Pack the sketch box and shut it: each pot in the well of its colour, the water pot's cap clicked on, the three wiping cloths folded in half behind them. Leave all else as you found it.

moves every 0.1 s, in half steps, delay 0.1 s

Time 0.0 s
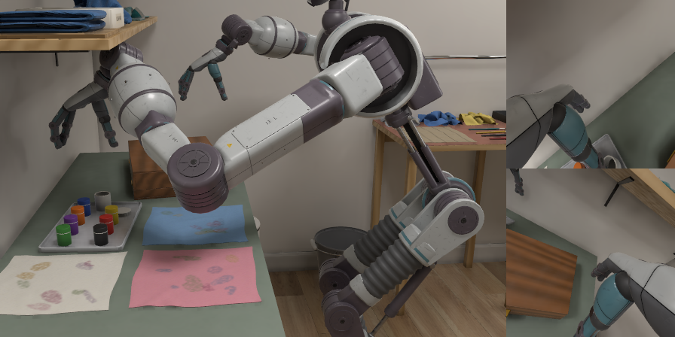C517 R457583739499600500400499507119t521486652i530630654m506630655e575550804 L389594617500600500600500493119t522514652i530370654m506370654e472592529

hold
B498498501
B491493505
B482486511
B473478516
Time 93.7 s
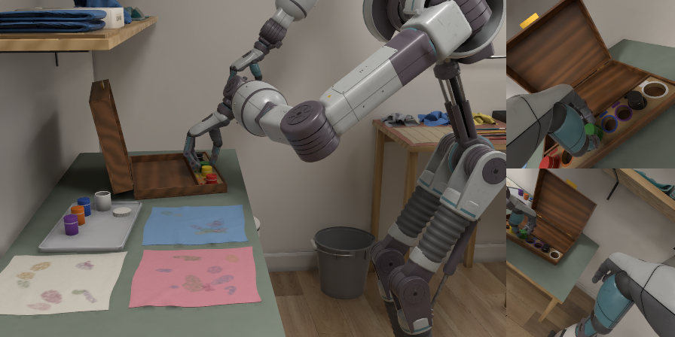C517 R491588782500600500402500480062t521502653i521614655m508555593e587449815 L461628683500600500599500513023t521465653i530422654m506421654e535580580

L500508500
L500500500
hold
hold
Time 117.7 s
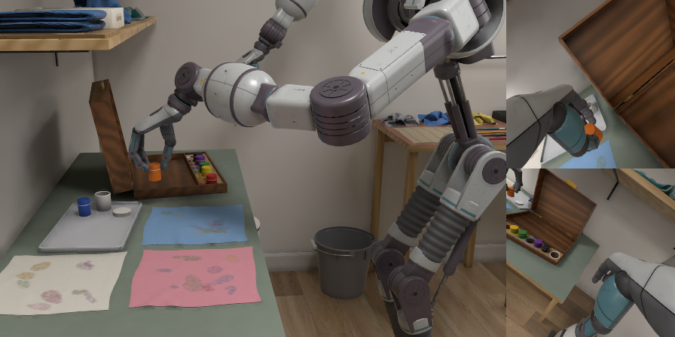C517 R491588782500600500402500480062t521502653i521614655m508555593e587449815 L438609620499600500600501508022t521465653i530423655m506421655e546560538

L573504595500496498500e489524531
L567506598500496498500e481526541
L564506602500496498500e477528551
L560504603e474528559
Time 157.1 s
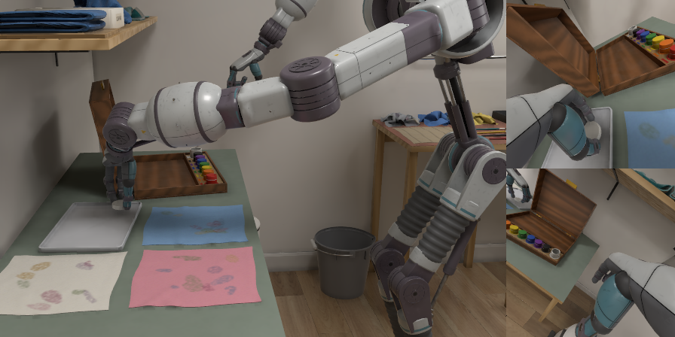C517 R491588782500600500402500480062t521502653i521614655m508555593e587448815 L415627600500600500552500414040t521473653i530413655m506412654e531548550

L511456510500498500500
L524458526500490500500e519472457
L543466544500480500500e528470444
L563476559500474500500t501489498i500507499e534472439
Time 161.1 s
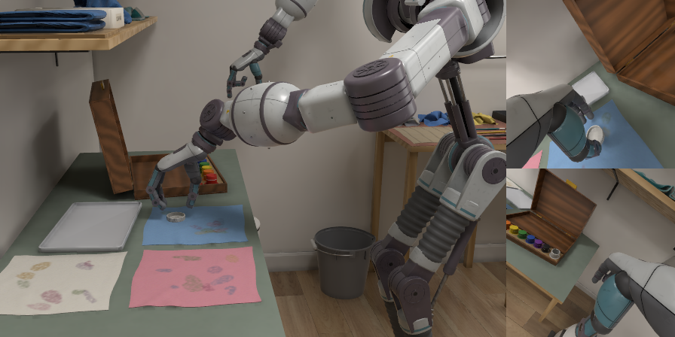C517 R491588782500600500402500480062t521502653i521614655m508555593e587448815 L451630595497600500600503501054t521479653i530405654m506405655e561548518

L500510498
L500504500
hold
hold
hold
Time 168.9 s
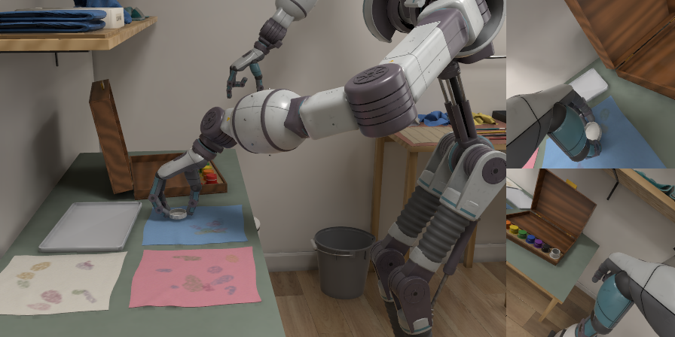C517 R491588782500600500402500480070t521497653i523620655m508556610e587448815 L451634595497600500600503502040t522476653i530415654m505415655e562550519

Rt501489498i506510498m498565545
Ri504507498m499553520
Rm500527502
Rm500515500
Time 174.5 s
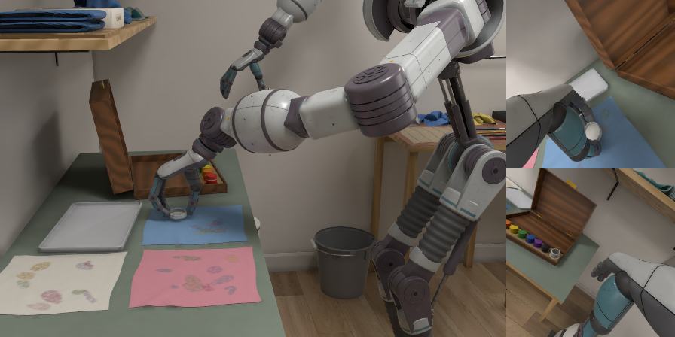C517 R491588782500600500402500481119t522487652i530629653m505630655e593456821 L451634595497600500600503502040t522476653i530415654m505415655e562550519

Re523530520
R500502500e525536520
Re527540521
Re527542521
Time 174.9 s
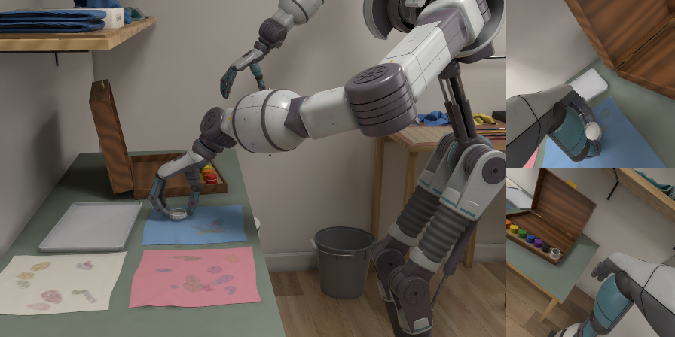C517 R491588782500600500402500481119t522487652i530629653m505630655e598463825 L451634595497600500600503502040t522476653i530415654m505415655e562550519

Re527542521
Re525544520
Re527546521
Re525546518
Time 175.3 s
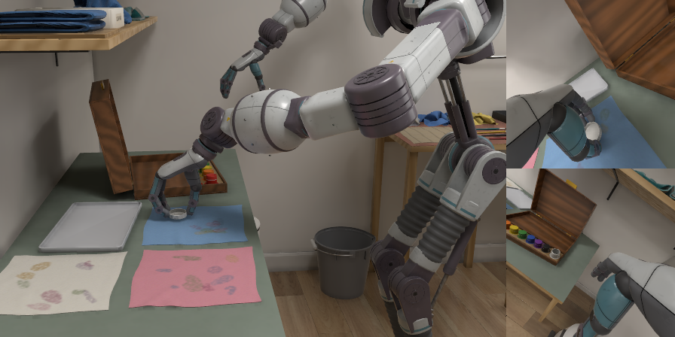C517 R491588782500600500402500481119t522487651i530629653m505630655e604471829 L451634595497600500600503502040t522476653i530415654m505415655e562550519

Re524546516
Re522544514
Re522542514
R500500498e516538511
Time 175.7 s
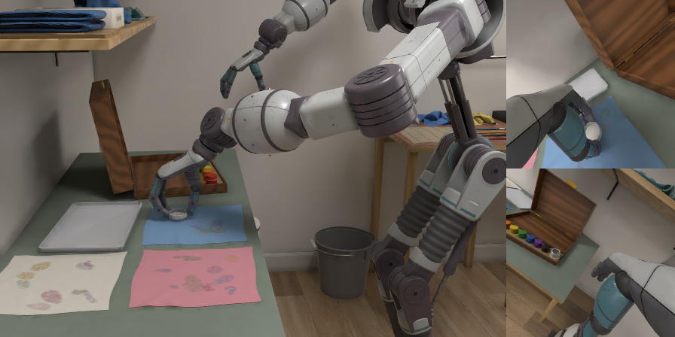C517 R491588783500600500402500481119t522487651i530629653m505630655e608481832 L451634595497600500600503502040t522476653i530415654m505415655e562550519

Re513534508
Re513534508
Re517534509
Re513532506
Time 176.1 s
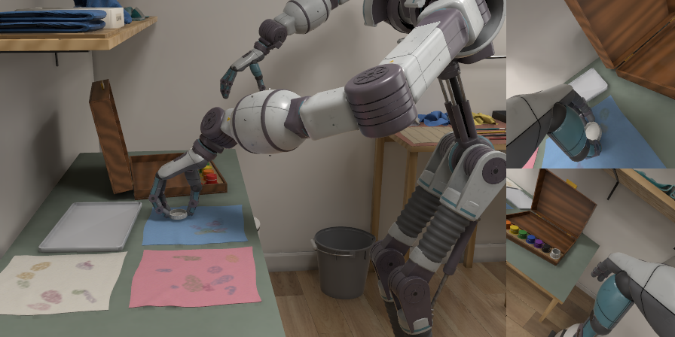C517 R491588782500600500402500481119t522487651i530629653m505630655e611487834 L451634595497600500600503502040t522476653i530415654m505415655e562550519

Re511530506
Re508526503
Re510524504
Re510528504
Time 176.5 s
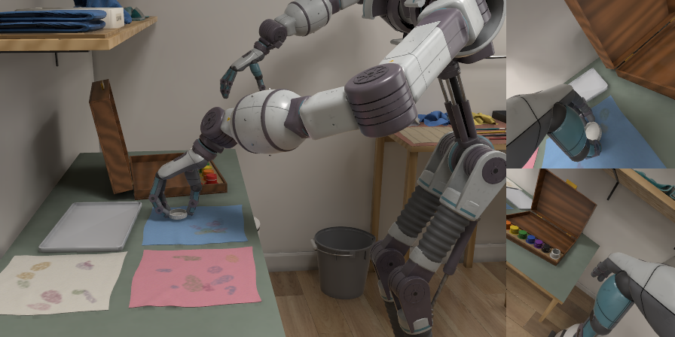C517 R491588782500600500402500481119t522487651i530629653m505630655e613493835 L450633595497600500600503502040t522476653i530415654m505415655e562550519

Re510526504
Re508524503
Re510522504
Re504522501
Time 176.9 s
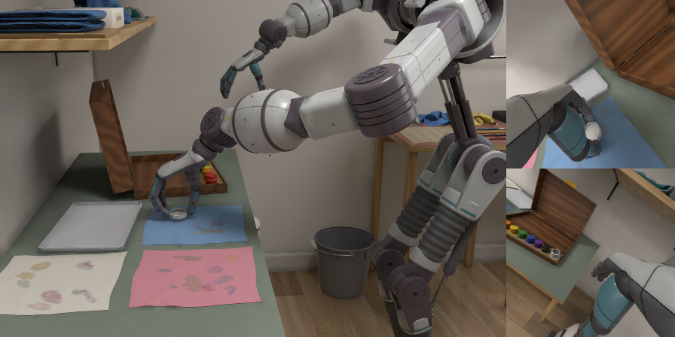C517 R491588782500600500402500481119t522487651i530629653m505630655e615498835 L451633595497600500600503502040t522476653i530415654m505415655e562550519

Re504522501
Re504524501
hold
R500502500e504522501
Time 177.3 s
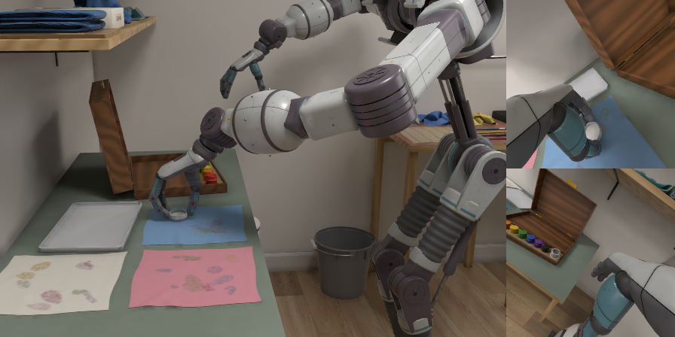C517 R491588782500600500402500481119t522487651i530629653m505630655e616502836 L450633595497600500600503502040t522476653i530415654m505415655e562550519

Re506524501
Re506526501
hold
Re504522501
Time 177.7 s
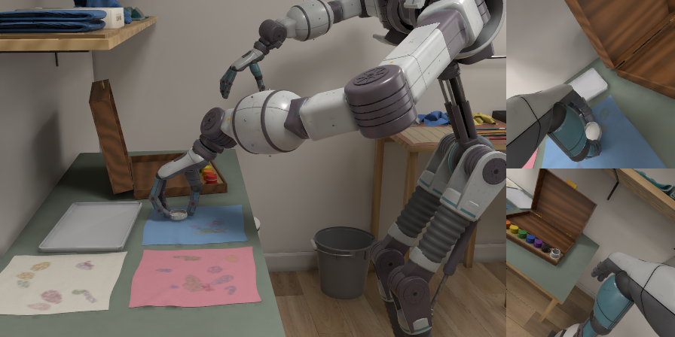C517 R490588782500600500402500481119t522487651i530629653m505630655e617506836 L450633595497600500600503502040t522476653i530415654m505415655e562550519

hold
Re508524501
Re508524501
Re508524501
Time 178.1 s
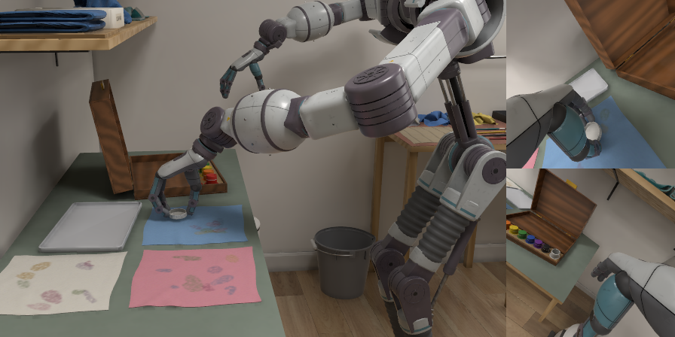C517 R491588782500600500402500481119t522487651i530629653m505630655e618511836 L451634595497600500600503502040t522476653i530415654m505415655e562550519

hold
hold
R500502498
hold
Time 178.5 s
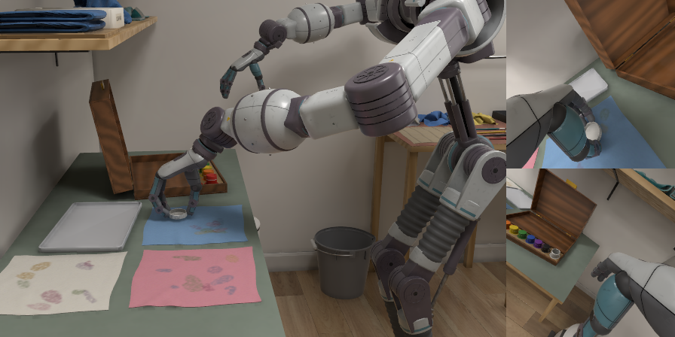C517 R491588783500600500402500481119t522487651i530629653m505630655e618513836 L451634595497600500600503502040t522476653i530415654m505415655e562550519

hold
hold
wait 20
R497500493498498502500t500502501i500498501m500497499 L500498500
R495500483495498503500 L500496500
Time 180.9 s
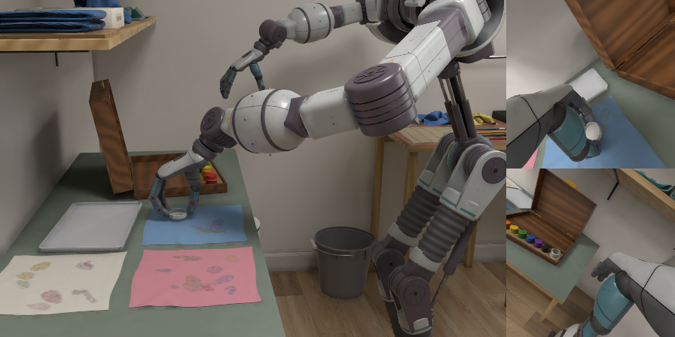C517 R490588782500600500402500480119t522487652i530629654m505629655e618513836 L451634595497600500600503502040t522476653i530415654m505415655e562550519

R491500466491498505500m500499500 L500490500
R488500449487496506500t500503501i500497501m500499500 L500486500
R481500428480494509500m500498501 L500482500
R478500415478494511500t500504501i500499500m500498500e467504501 L500480500
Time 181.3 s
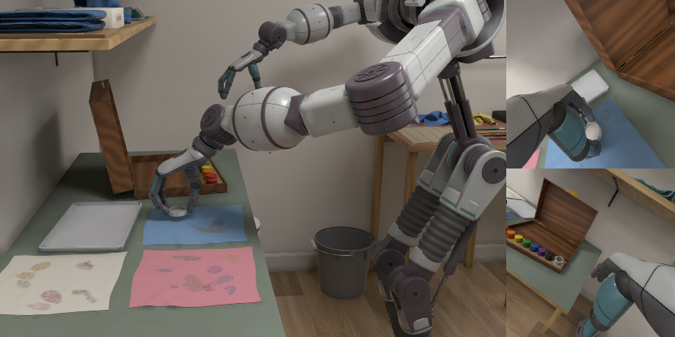C517 R488588772495599491403494478116t522490653i530626655m505627654e615512836 L451631595497600500600503502040t522476653i530415654m505415655e562549519

R475500409476494512500i500497500m500496500e462504496 L500476500
R473498406473492514500t500504500m500496500e458504497 L500476500
R473496404473492514500t499504500i500496500m500495500 L496470499
R475502405474492512500t499504500i500496500m500495500 L500478500
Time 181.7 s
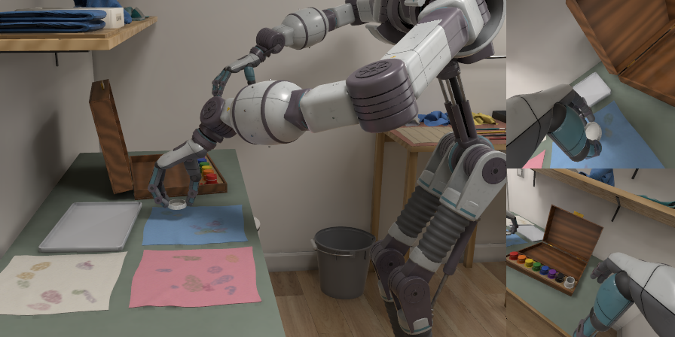C517 R482587752488596474405481475107t522495653i530622655m505622655e606513835 L451626595497600500600503502040t522476653i530415654m505415655e562547517

R475504405474492512500t500504500i500496500m500495500 L500476502
R475502407473492514500t500504500i500497500m500495500 L500474502
R479502418478494513500t500503500i500497500m500495500 L500476502
R485500431480494511500t500503500i500497500 L500480500e499486496
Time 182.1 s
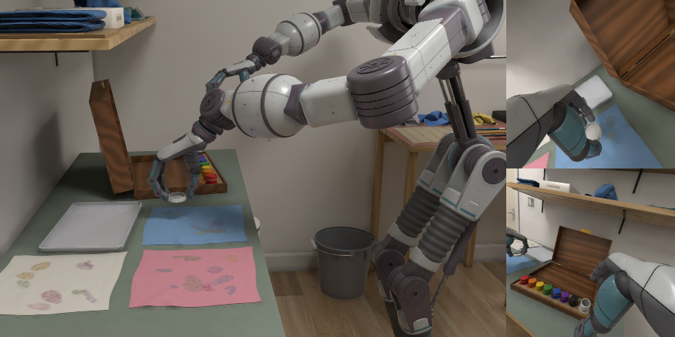C517 R477588732482589457408469474096t521500654i530617655m506616655e593513834 L451621595497600500600503502040t522476653i530415654m505415655e562545517

R486500437482496509500t500503500i500497500m500497500 L502482502e499486496
R486500437485496508500t500503500i500497500 L500482502507498495500e501486496
R486502437485496506500i500499500 L498484500516496490500
R486500439487496506500t500499500i500501500 L495484495523494485500
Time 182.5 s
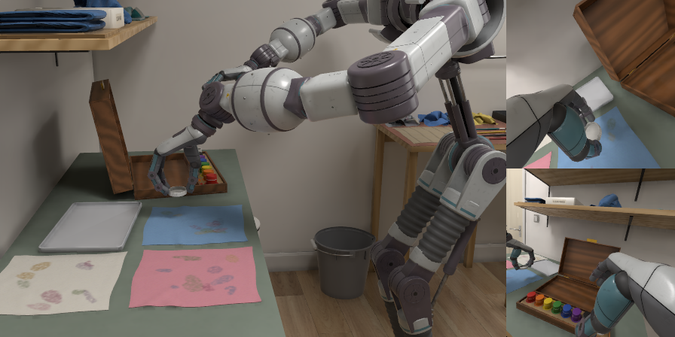C517 R474587719479582447411461475090t522503654i530614655m506613655e584515831 L451617595500600505600500503040t522476653i530415654m505415655e562542516

R488502439487496506500t500502500i500498500m500498500 L497488495525494484500
R488500439489498506500t500503500i500498500e462536486 L496486497527494482500t500492499m501504499
R488500439489498506500t500510501i500494501m500496500e462538484 L497486495527492482500
R488498439489496506500t500499500i500500499m500499500 L499486496527492482500
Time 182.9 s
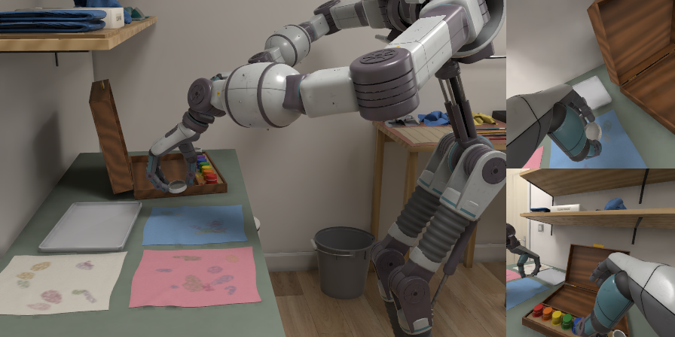C517 R472588706477577440413456476084t522507654i530612655m506611655e576522828 L451615596511597523599487507040t522476654i530415654m506415655e562542515

R488500439489496506500t500500499i500498499m500499500 L497484495527492484500m500505498
R490504440489498506500t500502500i500499500m500498500 L498488498527492482500
R490502438487498506500t500498499i500499500m500499500 L498488498527492482500
R490500438487496506500t499500500i500498500m500499500 L496486497527492482500
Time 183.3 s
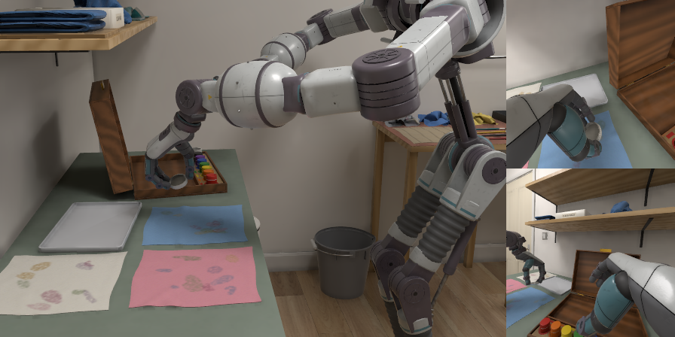C517 R469588693476571433416451478081t522508654i530610655m506609655e569533824 L451611596521588542596473509040t522476654i530415654m506416655e563542515

R490500438489496506500t500502500i500497500m500499500 L498488498527494484500e500502500
R490502438489498506500t500501500i500499500e470554471 L498488500527494484500
R490502438489498506500t500502500i500498500 L498488498527492482500
R490502438489496506500t500506500i500496500m500497500 L498488498527492482500
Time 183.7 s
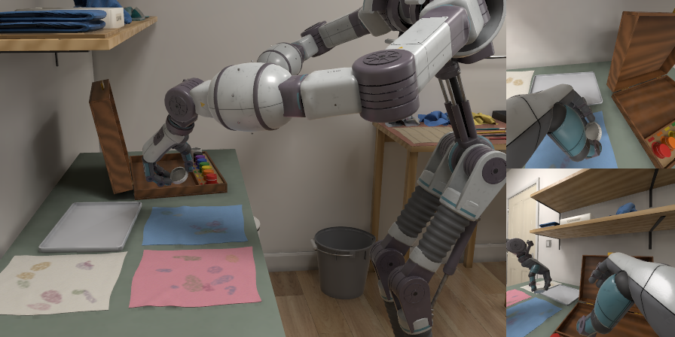C517 R467588680475564428418446480079t521508653i530607655m506608655e563544818 L450608596528576559592461507040t522476654i530415654m506416655e563543515

R490502438489496506500t500501500i500499500m500498500 L500492498527492482500
R488502437489496506500m500499500 L498488500527492482500
R490500438489498506500t500499500i500501500m500499500 L498490500527492482500
R490500438487498506500 L500490500527494482500
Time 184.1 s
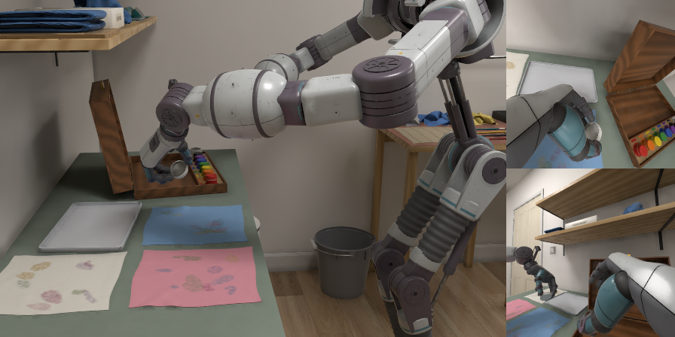C517 R465588667475558422421441482076t521510653i530606655m506606655e559557810 L450605597533559574586448503040t522476654i530415654m506416655e563546517

R490502438487498506500i500499500e485568453 L500490500527494482500
R490504438489496506500t500501500e486566449 L500490500525492482500
R488502437489496506500t500505500i500496500m500498500 L500490500525492482500t501492499
R490500438489496506500t500501500i500498500 L500490500527492482500
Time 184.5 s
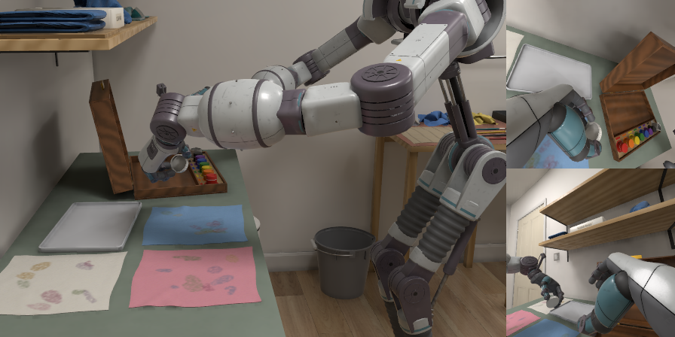C517 R463588654475550417424437485073t521512653i529605655m506605655e556571800 L450602597535540584578438497040t522476654i530415654m506416655e563550518

R490502438489498504500t500503500i500497500 L502492502527492482500
R490500438489498506500t500499500i501500500 L500488502527492484500t500491499
R490502438487498506500i500499500m500499500 L500490502527492484500
R490504438487498506500t500500499 L502492502527494482500
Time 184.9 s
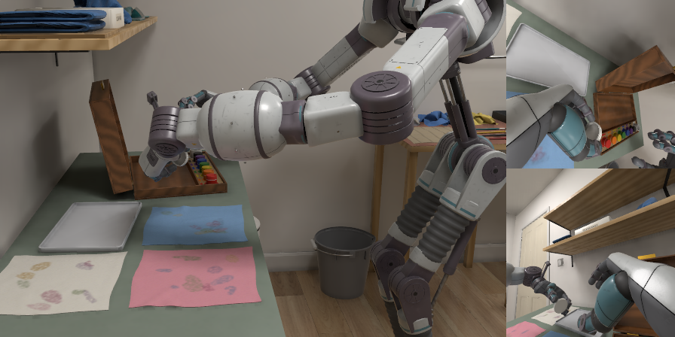C517 R461588641475542413427433488070t521513653i530603655m506604655e557586786 L450599598534519592571431488040t523476654i530415654m506416655e563555520

R490500438489498506500t500501500i500499500m500499500 L502490502527494482500
R490500436489496506500t500502500i500499500 L502490502527492482500e503518507
R490502436489496506500t500506500i500496500m500497500 L502492502527492482500e505518507
R490502438489498506500t500501500i500499500m500499500 L502492502527492482500e505520507
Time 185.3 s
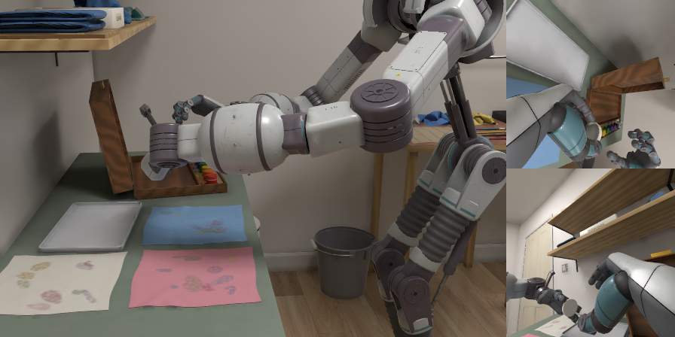C517 R459588628476534409430429492066t522515653i530601655m506602655e560602767 L451596598530497595563425478040t523476654i530415654m506416655e564559522

R490500440489498506500t500504500i500497500m500498500 L502490502527494484500
R490502448489498504500t500499500i500501500 L502492502523494485500
R493502456491498503500e529546410 L502494502518494487500t499491499i500504500
R495498471493500503500i500501500e521528435 L500492502513496492500
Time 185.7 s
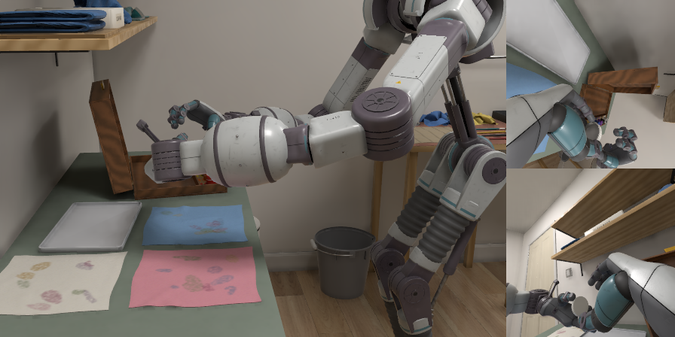C517 R457588617477527407432427496064t522516653i530600655m506601655e566614747 L450593599525479595556423468040t522476654i530415655m506416655e565563523

R497500481e513518458 L502498502509498495500
R497498491e505508481
Re503504492
hold
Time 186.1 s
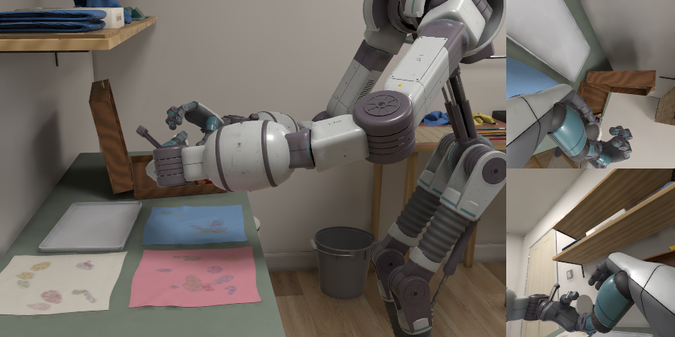C517 R457588614476526406433426497064t522516653i530600655m506601655e568616741 L451593599523475594555424466040t522476654i530416655m506416655e565564524

hold
R498502498i500499500
R495502493t500501500i500498500m500498500
R492504485500498500500t500503500
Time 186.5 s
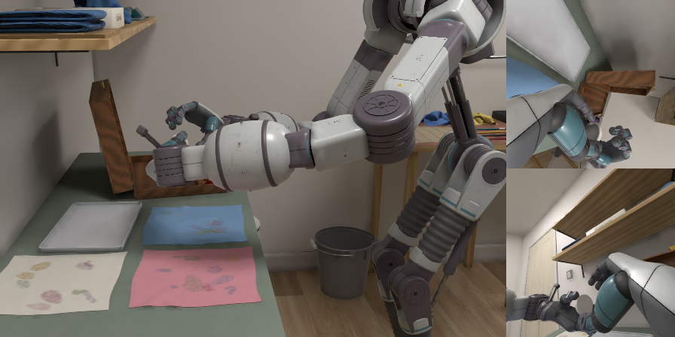C517 R456588614476526406432426497064t521516653i530600655m506600655e568616741 L451593599523475594555424466040t522476654i530416655m506416655e565564524

R489506478t500501500 L500500500
R488506476t500503500i500498500
R488506476t500506499i500496499m500497499
R489506478t500501500i500499500m500499500
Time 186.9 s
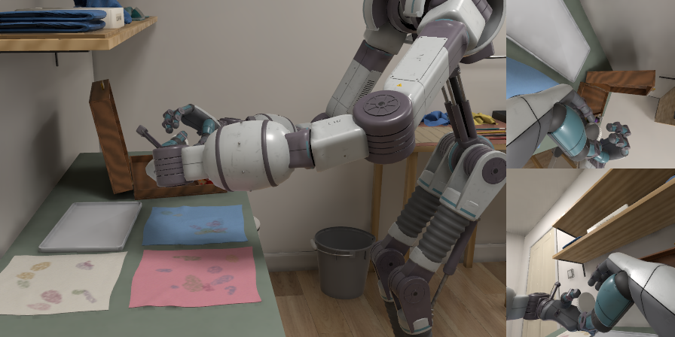C517 R454590609477526406433426496058t522519653i530597654m506598655e566617735 L451593599523475594555424466040t522476654i530416655m506416655e565564524

R493504481
R495504483
R496504485
R498504488
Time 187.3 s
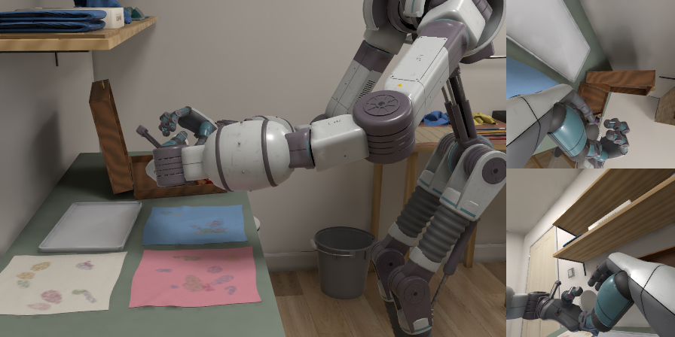C517 R453591606477526406433426496058t522519653i530597655m506598655e565617731 L451593599523475594555424466040t522476654i530416655m506416655e565564524

R497502491
hold
hold
hold
R502502500
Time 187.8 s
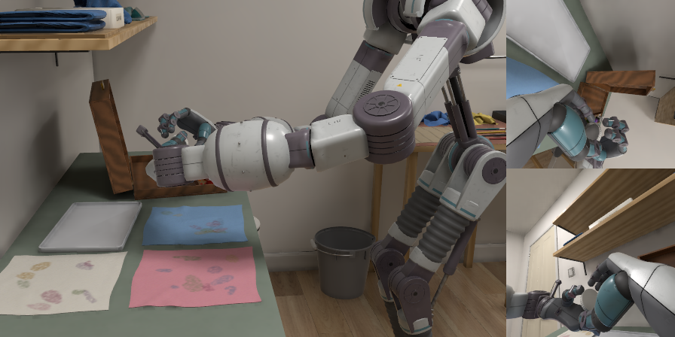C517 R452591604477526406432426496058t522519653i530597655m506598655e565617730 L451593599523475594555424466040t522476654i530416655m506416655e565564524

R502502498t500501500i500498500m500498500
R500502498t500504500i500495500m500495500
Ri500495500m500495500
Rt500504500i500495500m500495500
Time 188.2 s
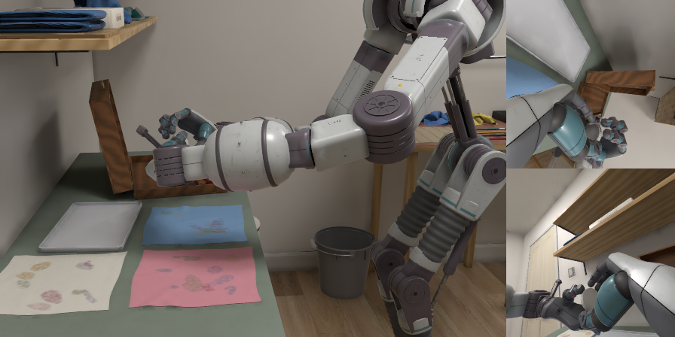C517 R453591604477526406432426496052t522522653i530593655m506594655e565617729 L451593599523475594555424466040t522476654i530416655m506416655e565564524

Rt500504500i500495500m500494500
Rt500504500i500495500m500494500
Rt500504500i500495500m500494500
Rt500499500i500499500m500498500
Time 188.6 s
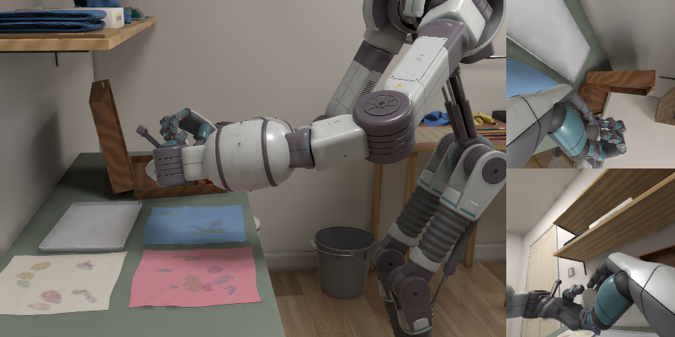C517 R453591604477526406432426496043t522525653i530588655m506587655e565617729 L451593599523475594555424466040t522476654i530416655m506416655e565564524

Rt500503499i500498499m500499499
Rt500507499i500496499m500498499
Rt500510499i500494499
Rm500497499
Rt500509499i500493499m500496499
Rm500495499
Rt500508499i500494499m500496499
Rt500506499i500495499
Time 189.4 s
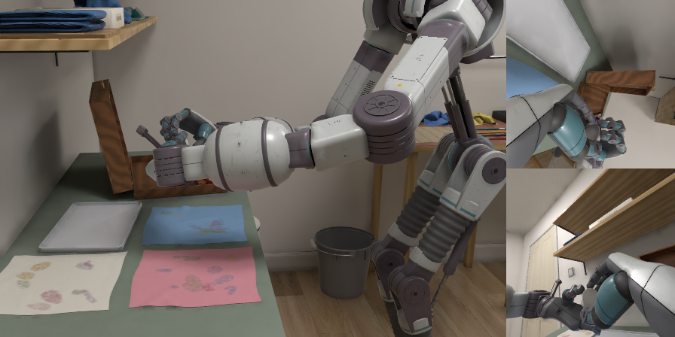C517 R453591604477526406432426496041t521526653i530587655m506587654e565617729 L451593599523475594555424466041t522476654i530415655m505415655e565564524

Rm500497499
Lt500494499i499503499m500503499
Lt500498500i500501500m500501500
Lt500501500i500499500m500499500
hold
Lt500501500i500499500m500499500
Lt500501500i500499500m500499500
Lt500503500i500497500m500497500
Lt500505500i500492500m500491500
Lt500507500i500489500m500489500
Lt500509499i500488499m500489499
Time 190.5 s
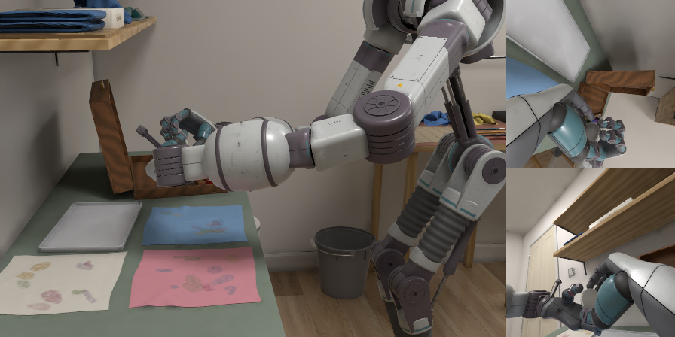C517 R453591604477526406432426496041t521525653i530587654m506587654e565617729 L451593599523475594555424466056t521482654i530406655m505406655e565564524

Lt500505499
Lt500502500
Lt500499500
Rt501508499 Lt500498500
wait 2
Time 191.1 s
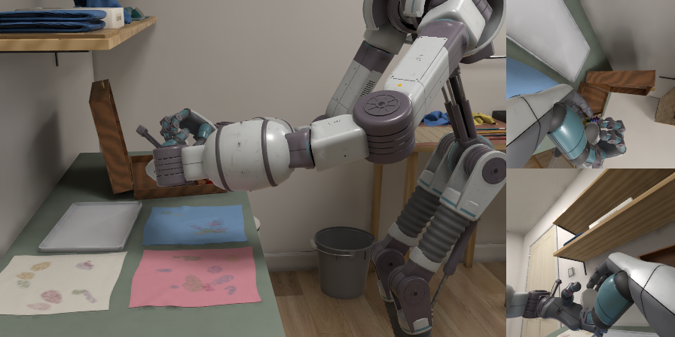C517 R453591604477526406432426496041t522526653i530587654m506587654e565617729 L451593599523475594555424466066t521486653i530399654m505399654e565564524

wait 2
R501498504
R502498511 L500500498
R505496519 L499500496
R507494530 L499502494
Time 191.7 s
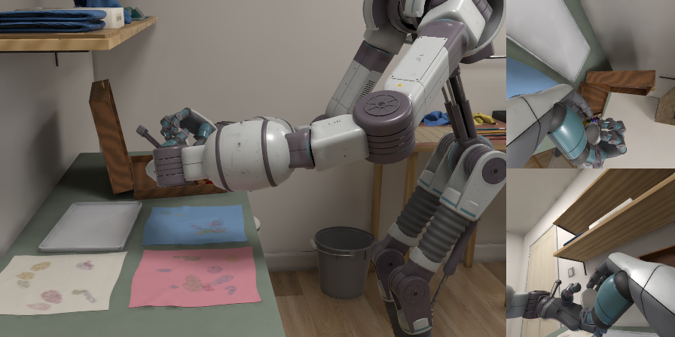C517 R453591606477526406432426496041t522526653i530587654m506587654e566617732 L451593599523475594555424466066t521485653i530399654m505399654e565564524

R510490540 L497502493
R510490548 L499502492
R511492555505500497500 L500500488495502503500
R509496558511502496500 L501500484489504508500
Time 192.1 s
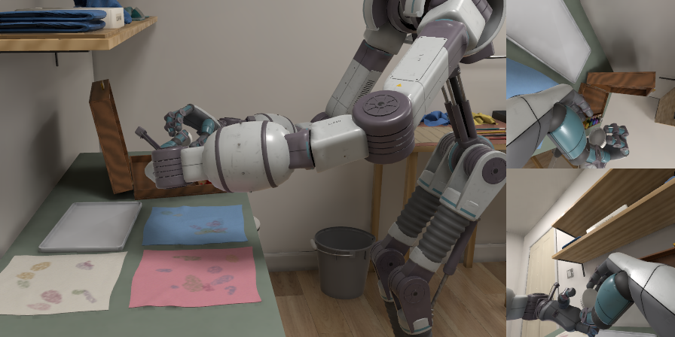C517 R455589614477526406432426496041t522526653i530587654m506587654e566615743 L450594597523475594555424466066t521485653i530399654m505399654e565564524

R506498560515504494500 L501498484482506511500
R504506560518504491500t501509498i499495499 L503502484478506513500
R504508563520504489500t501510498i499494499m501497499e422368641 L505500483475508516500
R503508567522506489500e429358626 L506498479473508518500
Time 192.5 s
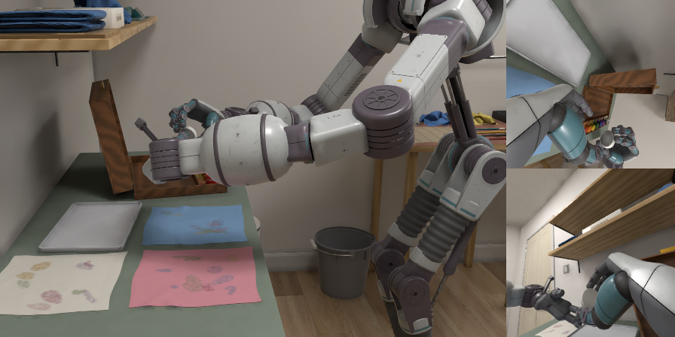C517 R456589626476537410429431491041t522526653i530587654m506587654e553594772 L451594594528489595560424474066t521485653i530399654m505399654e565559521

R505510568524506490500e442360608 L505498481473508518500
R503508569524506490500e450362591 L505498481473508518500
R503508569524504488500e461370579 L505498481473510518500
R503508569524504488500e471376566 L505498481473508518500
